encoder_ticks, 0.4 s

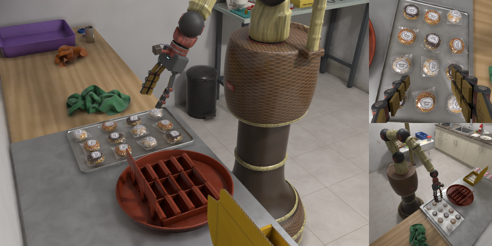R joints -19 -22 91 69 136 -22 46, 585 120 155, 47 -11 -87, 15 -97 20, 73. Torso joints 341. Base. Camera 980 1226 778, -36 -77 -53, -91 43 -1
1828,1797,3087,2834,3600,1798,2572,73,341,0,0,2048

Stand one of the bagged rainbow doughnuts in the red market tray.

1817,1819,3153,2733,3421,1753,2806,73,341,0,0,2048
